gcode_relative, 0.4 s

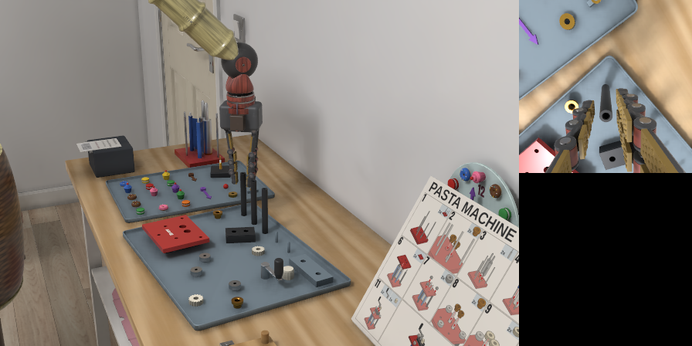R 670 -249 108, 1 0 -100, 68 -73 0, 26. Base. Camera -209 -1566 745, 54 76 -37, 81 -58 -1

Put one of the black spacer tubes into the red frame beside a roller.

G91 G1 X0.0 Y0.0 Z0.0 A0.0 B0.0 C0.0 S9.2
